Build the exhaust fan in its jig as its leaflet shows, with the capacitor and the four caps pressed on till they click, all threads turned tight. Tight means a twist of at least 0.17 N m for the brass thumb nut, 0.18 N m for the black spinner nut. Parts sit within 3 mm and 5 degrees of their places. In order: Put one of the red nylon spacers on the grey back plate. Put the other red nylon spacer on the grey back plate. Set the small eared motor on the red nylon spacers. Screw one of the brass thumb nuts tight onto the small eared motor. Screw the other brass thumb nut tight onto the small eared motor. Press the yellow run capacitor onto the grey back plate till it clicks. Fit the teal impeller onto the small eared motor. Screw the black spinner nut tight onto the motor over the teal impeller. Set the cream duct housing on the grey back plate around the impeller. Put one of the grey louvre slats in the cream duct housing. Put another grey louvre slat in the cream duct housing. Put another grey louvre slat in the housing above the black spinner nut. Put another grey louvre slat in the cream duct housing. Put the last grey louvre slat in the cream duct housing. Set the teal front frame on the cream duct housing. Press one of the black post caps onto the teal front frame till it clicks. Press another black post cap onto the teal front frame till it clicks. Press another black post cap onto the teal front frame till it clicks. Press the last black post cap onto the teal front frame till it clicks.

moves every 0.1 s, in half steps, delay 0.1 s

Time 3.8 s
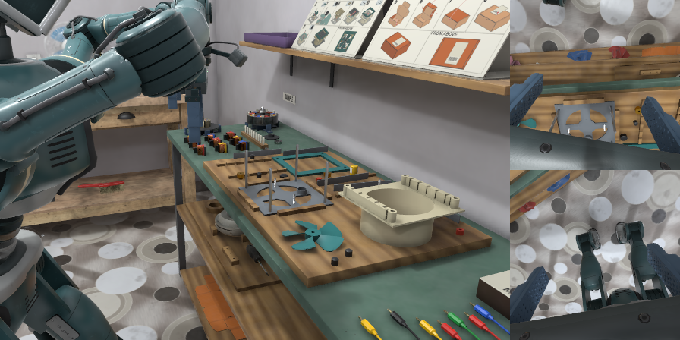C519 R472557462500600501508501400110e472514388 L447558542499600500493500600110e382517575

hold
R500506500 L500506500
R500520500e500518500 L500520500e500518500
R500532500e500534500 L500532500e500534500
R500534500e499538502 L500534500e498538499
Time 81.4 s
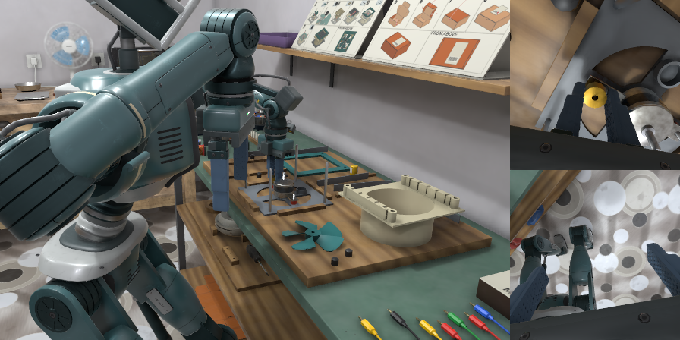C519 R492563401500600500482500402110e449540348 L515621572500600500556500417023e456540612

L500500500502612501500
L500500500500612500500
L500500500500612500500
L500500500500610500500
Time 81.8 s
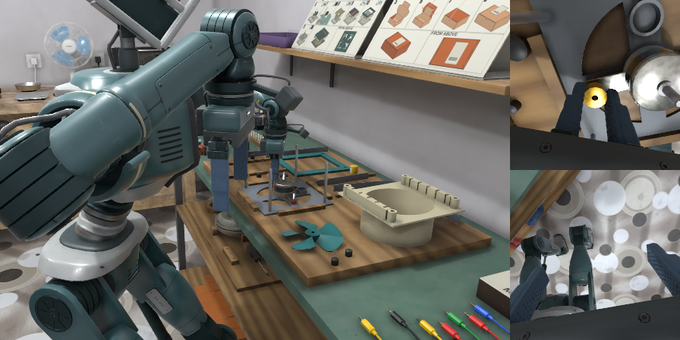C519 R492563401500600500482500402110e449539348 L515621572499600500478499402023e456541612

L500500500500610500500
L500500500500612500500
L500500500502612501500e503506500
L500500500502612501500
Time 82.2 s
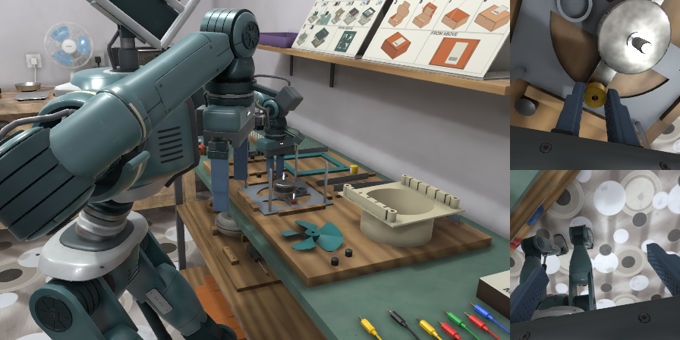C519 R492563401500600500482500402110e449539348 L515621572500600499415499448023e456540612

L500500500500612500500
L500500500500612500500
L500500500500612500500
L500502500500612500500
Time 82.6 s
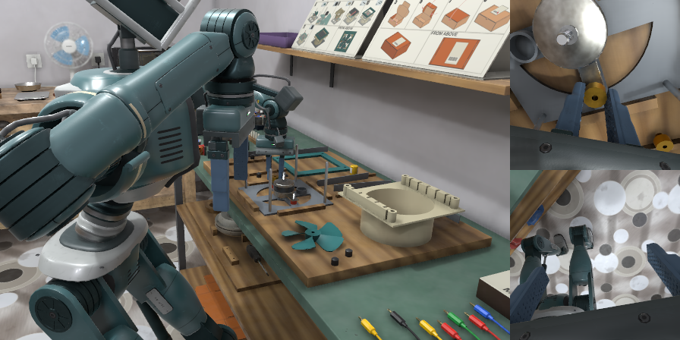C519 R492563401500600500482500402110e449540348 L515621572500600500403500526023e456540612

L500502500502612501500e502508501
L500502500502612501500
L500502500500612503500
L500502500500612503500
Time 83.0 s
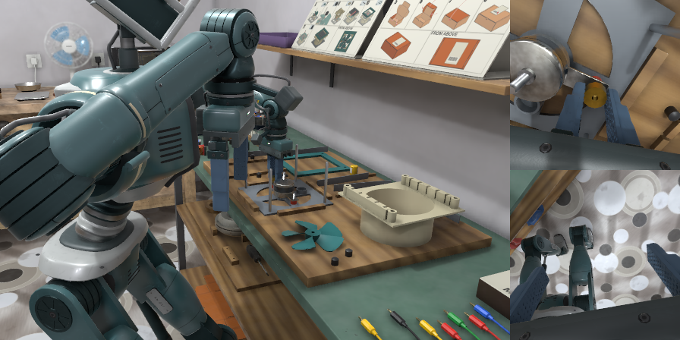C519 R492563401500600500482500402110e449539348 L515621572500600500453500588023e456541612

L500502500502612501500
L500502500500604500500
L500502500500566500500
L500502500500526500500
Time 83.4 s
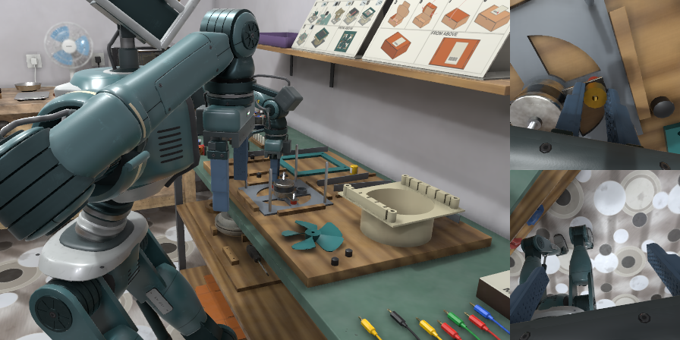C519 R492563401500600500482500402110e449539348 L515621572500600499529501596023e456540612

hold
hold
L500500500500454500510
L500500500500410500509
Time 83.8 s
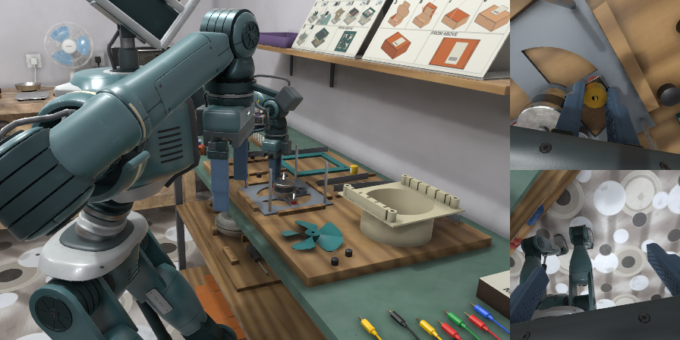C519 R492563401500600500482500402110e449539348 L515621572500600499540501592023e456540612

L500500500500392500500e499508502
L500500500500390500500
L500500500500390500500
L500500500500390500500
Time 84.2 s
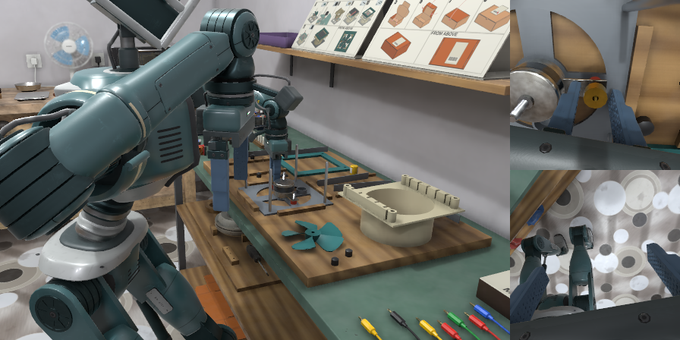C519 R492563401500600500482500402110e449539348 L515621572500600500471500596032e456541612

L500500500500390500500
L500500500500390500500
L500498500501390498500
L500498500501390498500
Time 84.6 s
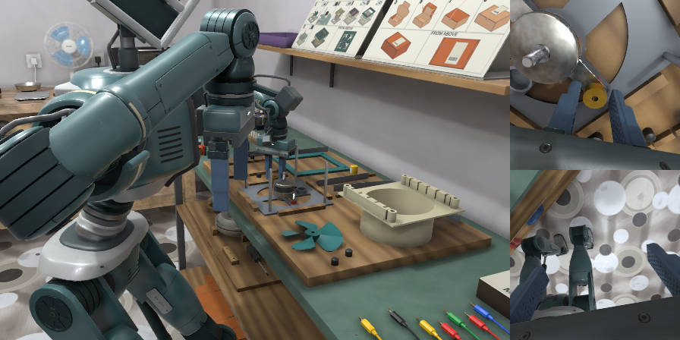C519 R492563401500600500482500402110e449539348 L515621572499600500411499546032e457541612

L500500500500390500500
L500500500498390499500e497506500
L500500500500390500500
L500500500500390500500
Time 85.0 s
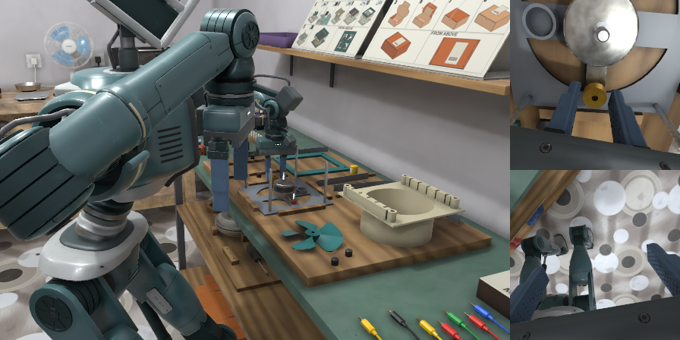C519 R492563401500600500482500402110e449539348 L515621572499600500405499469032e456541612

L500500500500390500500
L500500500501390498500
L500498500501390498500
L500498500500390500500
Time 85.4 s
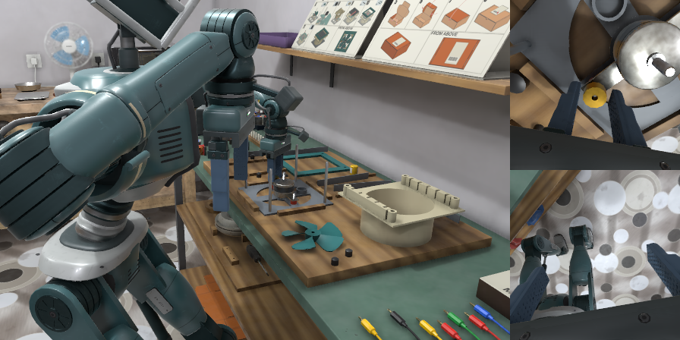C519 R492563401500600500482500402110e449539348 L515621572499600500456500410032e456541612

L500500500498390499500
L500500500501390498500
L500500500500390500500e500506500
L500500500500390500500
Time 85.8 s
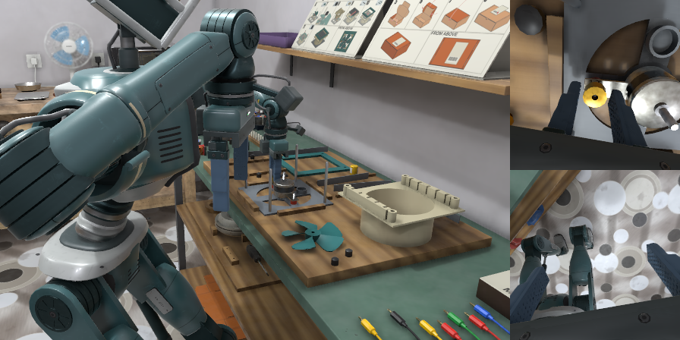C519 R492563401500600500482500402110e449539348 L515621572500600500534500406032e456540612

L500500500500390500500
L500500500500392500500
L500500500501392498500
L500498500501398498500
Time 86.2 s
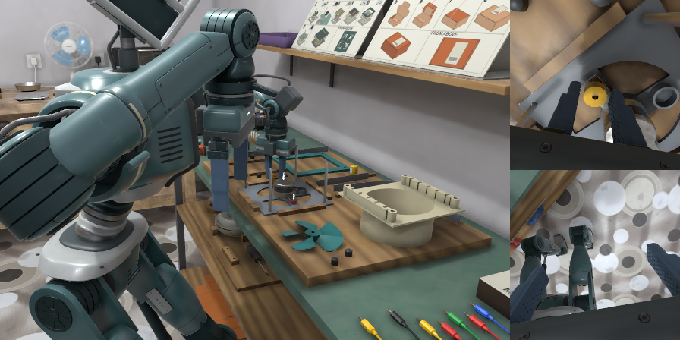C519 R492563401500600500482500402110e449539348 L515621572499600500591501458032e456541612

L500498500500434500500
L500500500500474500500
hold
hold
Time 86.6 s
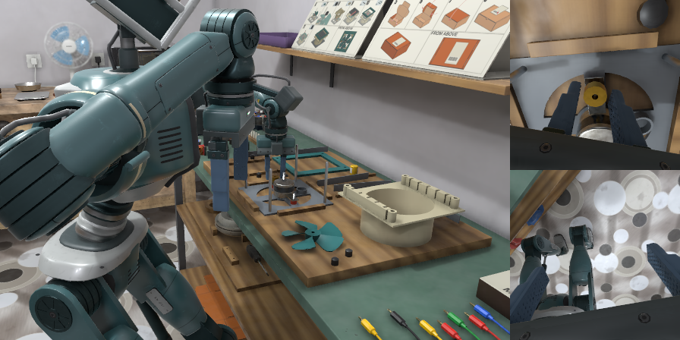C519 R492563401500600500482500402110e449539348 L515620572499600500600501506032e456541612

L500500500500546500468
L500500500499592502500e500506500
L500500500499612502500
L500500500500612500500
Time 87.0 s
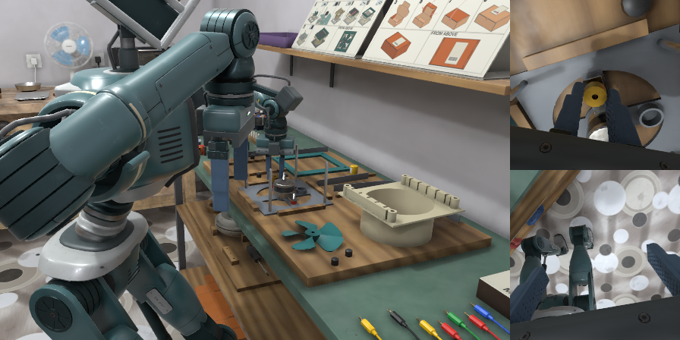C519 R492563401500600500482500402110e449540348 L515620572499600500597501475025e456541612

L500500500500614500500
L500500500500608500500
L500500500500584500500
L500500500500556500500
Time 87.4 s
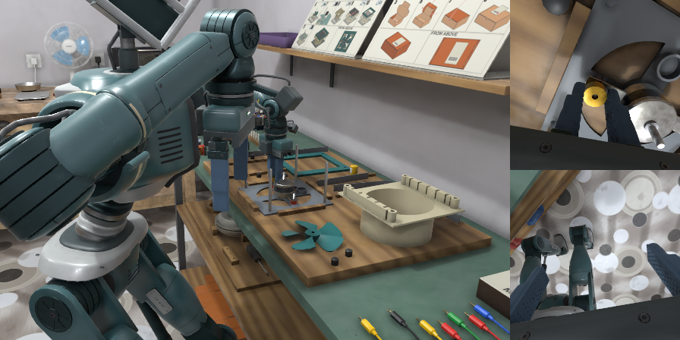C519 R492563401500600500482500402110e449540348 L515620572500600500549500413024e456540612

L500500500500540500500
L500500500500538500500
L500500500500538500500
L500500500500542500500e500508500
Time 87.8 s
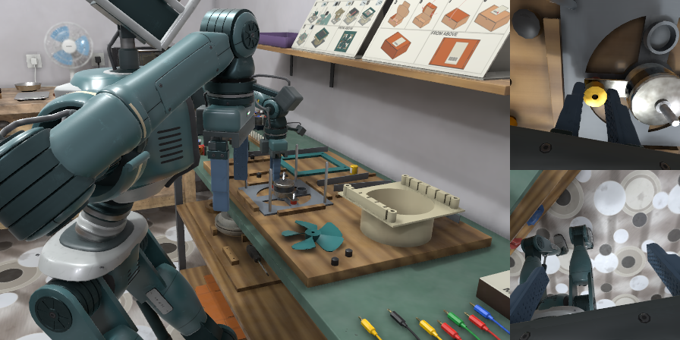C519 R492563401500600500482500402110e449540348 L515620572500600500515500401024e456540612

L500500500502566501500
L500500500502590501500
L500500500500580500500
L500500500500554500500
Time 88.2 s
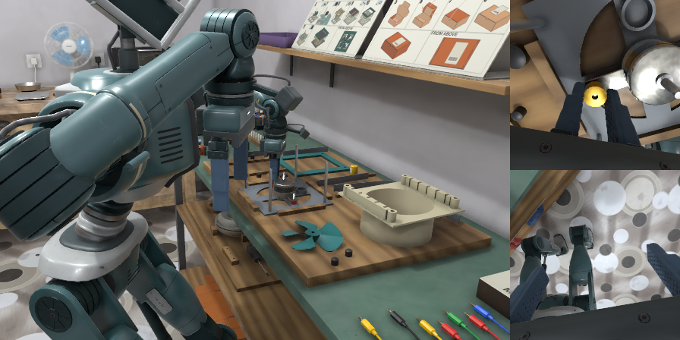C519 R492563401500600500482500402110e449540348 L515621572500600500469500405024e456541612

L500500500500540500500
L500500500500538500500
L500500500500538500500
L500500500500542500500
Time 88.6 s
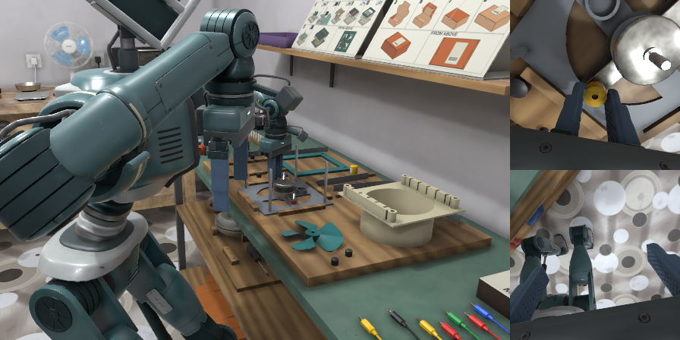C519 R492563401500600500482500402110e449540348 L515621572500600500438499421024e456540612

L500500500500568500500
L500500500502590501500
L500500500502582501500
L500500500500562500500
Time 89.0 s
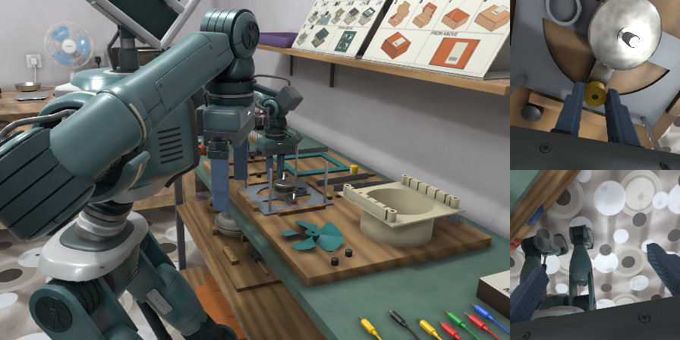C519 R492563401500600500482500402110e449540348 L515621572500600500409500458024e456540612

L500500500500550500500e500506500
L500500500500546500500
L500500500500546500500
L500500500500544500500
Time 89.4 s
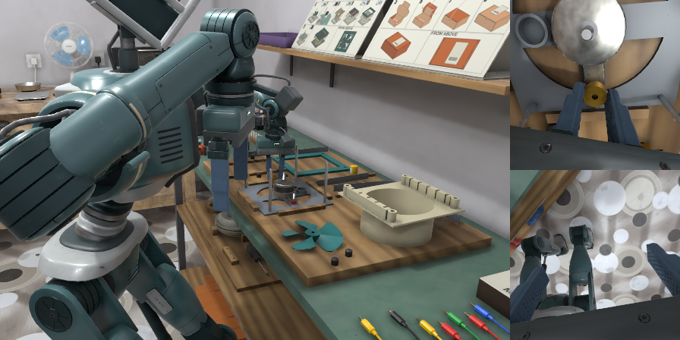C519 R492563401500600500482500402110e449540348 L515621572500600500400500497024e456541612

L500500500500534500500
L500500500500522500500
L500500500500492500500
hold
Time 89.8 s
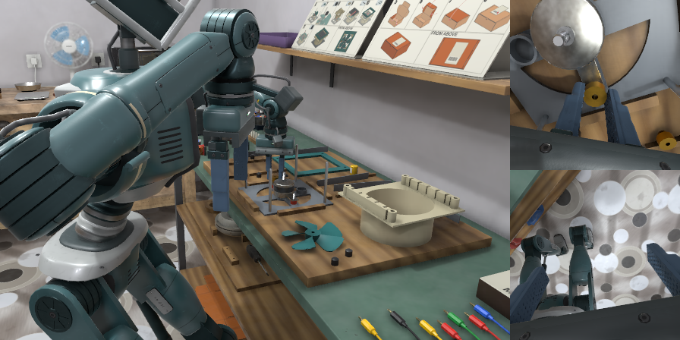C519 R492563401500600500482500402110e449540348 L515621572500600500402500522024e456540612

hold
hold
hold
L500500500500510500500
L500500500500520500500
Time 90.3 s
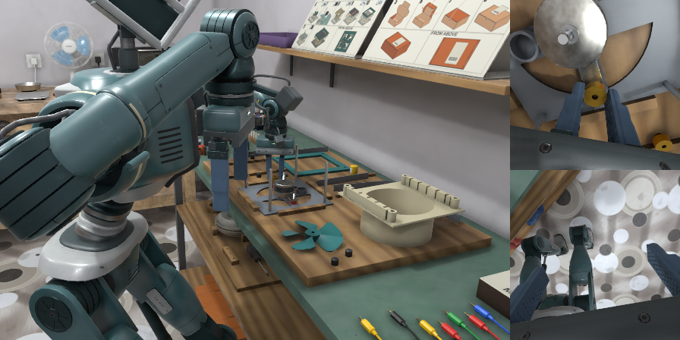C519 R492563401500600500482500402110e449540348 L515621572500600500401500516024e456540612

L500500500500526500500
L500500500500526500500
L500500500500518500500
hold
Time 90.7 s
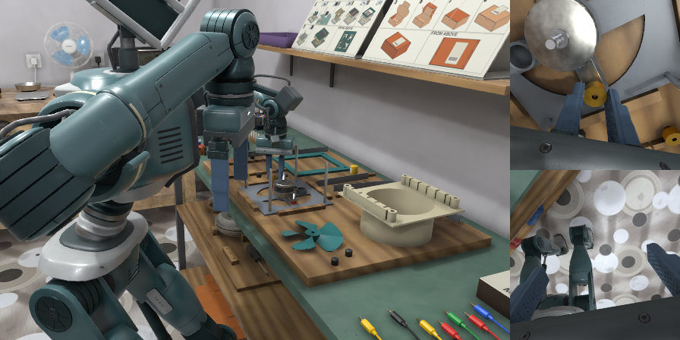C519 R492563401500600500482500402110e449540348 L515621572500600500405500530024e456540612

hold
L500500500500502500511
hold
hold
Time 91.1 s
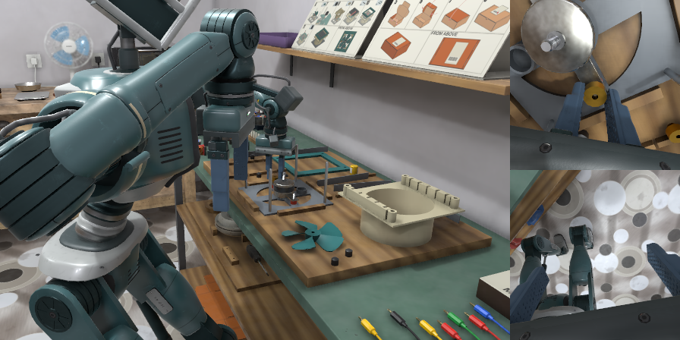C519 R492563401500600500482500402110e449540348 L515621572500600500406500533028e456540612

hold
L500496500
L500480500
L496464502500496500500
